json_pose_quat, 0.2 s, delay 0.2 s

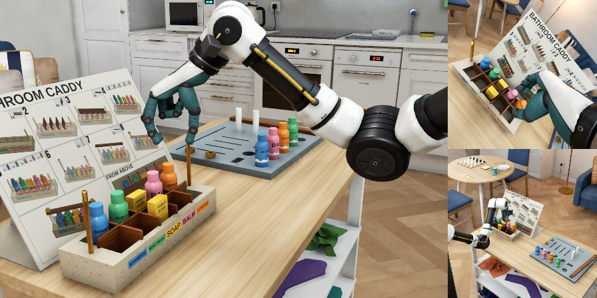R 578 -405 185, 0 1 -100, 100 -2 0, 43, tips 15 18 125, 23 76 126, 6 76 126, -10 40 66, -21 38 59. Base. Camera 393 376 429, 11 -94 -32, -99 -12 -1
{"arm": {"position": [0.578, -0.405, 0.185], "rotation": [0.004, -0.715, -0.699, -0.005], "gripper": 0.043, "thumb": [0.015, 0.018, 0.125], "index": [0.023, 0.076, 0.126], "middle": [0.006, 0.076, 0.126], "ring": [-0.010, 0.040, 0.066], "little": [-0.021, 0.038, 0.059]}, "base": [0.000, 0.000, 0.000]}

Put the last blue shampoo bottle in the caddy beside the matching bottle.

{"arm": {"position": [0.554, -0.477, 0.185], "rotation": [0.005, -0.817, -0.577, -0.003], "gripper": 0.032, "thumb": [0.015, 0.023, 0.125], "index": [0.023, 0.071, 0.126], "middle": [0.006, 0.070, 0.126], "little": [-0.021, 0.039, 0.059]}}
